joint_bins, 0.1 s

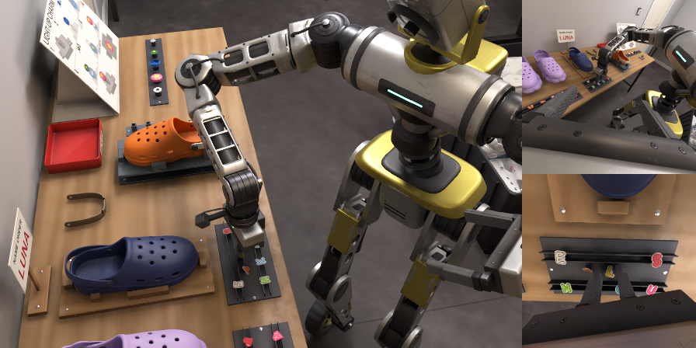R joints 66 47 -94 111 -113 76 89, 372 -175 825, 0 0 -100, -37 -93 0, 25. L joints 16 57 18 119 -50 92 -38, 318 227 1164, 3 -90 -43, -100 -5 5, 110. Torso joints 446. Base. Camera 892 376 1830, -51 -49 -71, -68 73 -1

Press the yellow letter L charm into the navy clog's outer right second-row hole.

128 128 128 128 128 128 128 58 128 128 128 128 128 128 128 255 128 128 128 128
